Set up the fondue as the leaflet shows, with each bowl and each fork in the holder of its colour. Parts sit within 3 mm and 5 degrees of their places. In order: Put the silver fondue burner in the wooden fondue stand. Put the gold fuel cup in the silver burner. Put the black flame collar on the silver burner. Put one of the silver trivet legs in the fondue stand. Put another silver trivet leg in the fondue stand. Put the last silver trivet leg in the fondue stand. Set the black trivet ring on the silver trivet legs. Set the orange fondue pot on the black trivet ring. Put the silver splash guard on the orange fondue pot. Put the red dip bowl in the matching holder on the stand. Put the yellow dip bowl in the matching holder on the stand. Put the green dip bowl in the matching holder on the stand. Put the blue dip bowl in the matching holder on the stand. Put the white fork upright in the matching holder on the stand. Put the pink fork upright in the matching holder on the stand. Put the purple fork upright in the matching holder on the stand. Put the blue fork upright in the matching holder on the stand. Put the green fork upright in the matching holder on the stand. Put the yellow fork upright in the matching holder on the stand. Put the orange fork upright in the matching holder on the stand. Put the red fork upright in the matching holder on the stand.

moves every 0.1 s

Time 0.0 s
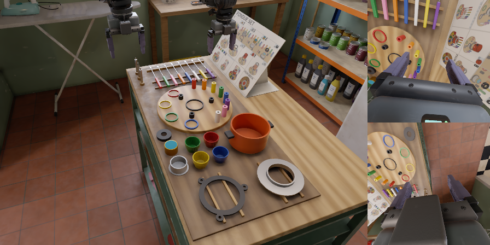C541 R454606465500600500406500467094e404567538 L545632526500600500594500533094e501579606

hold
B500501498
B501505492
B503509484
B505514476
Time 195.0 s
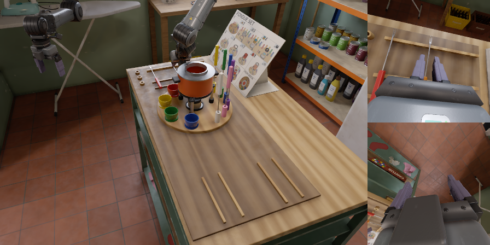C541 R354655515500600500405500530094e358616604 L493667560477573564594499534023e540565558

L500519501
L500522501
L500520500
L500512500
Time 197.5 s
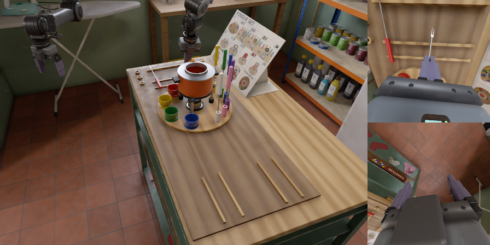C541 R354655515500600500405500530094e358616604 L508656540491599506598508517003e557546580

L523476470470505496500
L522476470470505496500e510478542
L522475470471506496500
L521474470471506496500
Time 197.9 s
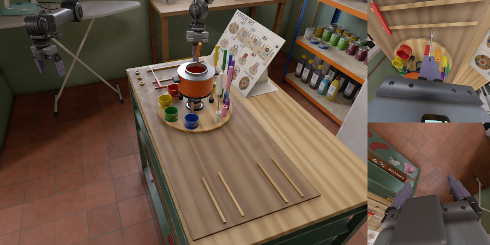C541 R354655515500600500405500530094e358616604 L518646527496593463600507505003e561535598

L521475472472506496500
L518478476476505497500
L514483481480504497500
L509491487486502498500
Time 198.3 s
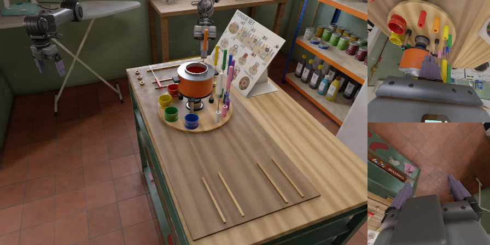C541 R354655515500600500405500530094e358616604 L526636516497574433600501496003e561531608

L506498493492501499500
L503503497
L501506499499501500500
L500507500
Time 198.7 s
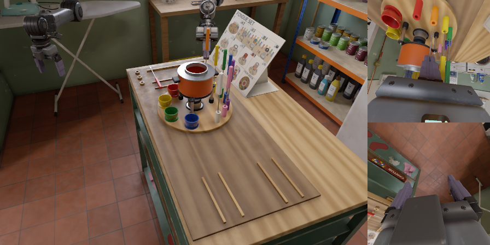C541 R354655515500600500405500530094e358616604 L528636514496569427600500495003e561532607

L499505500500500500500
hold
L500501501
hold
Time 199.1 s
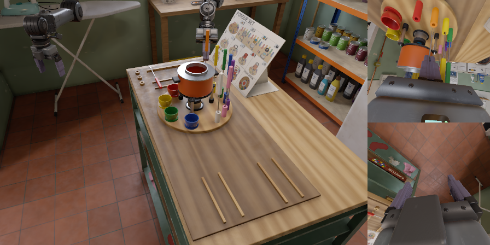C541 R354655515500600500405500530094e358616604 L528637514496569427600500495003e561532606

hold
L500504500
L500507501
L499508501
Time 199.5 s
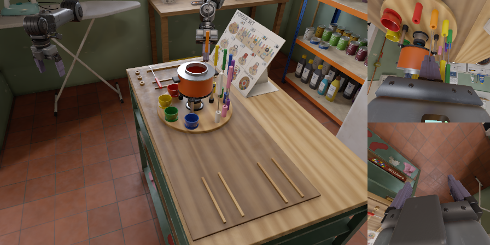C541 R354655515500600500405500530094e358616604 L528639515496569428600500495003e561533605

L500507500
L500504500
L500501500
hold
hold
